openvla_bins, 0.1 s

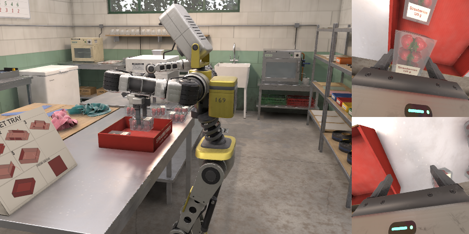R -151 -93 2014, 0 97 26, 27 -25 93, 100. L -173 14 1646, 1 96 26, 25 -26 93, 81. Base. Camera 586, 0 -97 -26

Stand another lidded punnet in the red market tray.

128 128 128 128 128 128 232 130 138 130 128 128 128 184 128 128 128
